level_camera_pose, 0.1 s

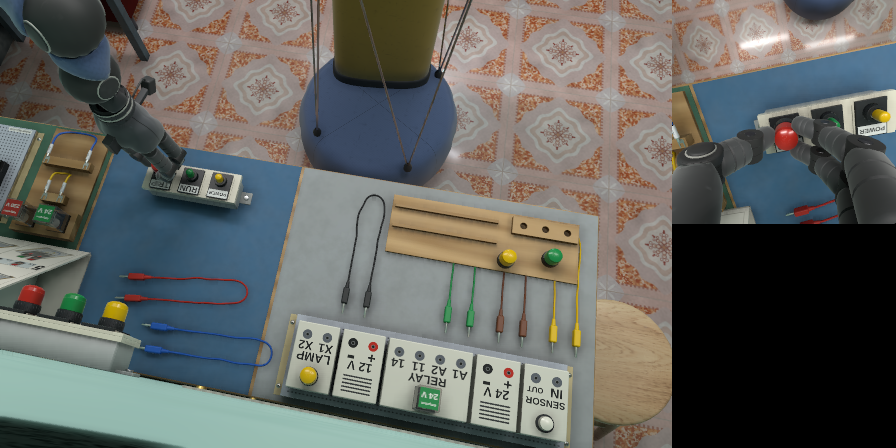R -344 864 437, 0 100 0, 90 0 -43, 15, tips 0 -20 176, 15 17 178, -15 18 178. Base. Camera 949, -2 94 34, 100 2 0
R414716359500600500590500457015t500500500i500500500m500500500 B500500500

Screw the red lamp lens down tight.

R414716359500600500566500425001t500511496i500492497m500491497
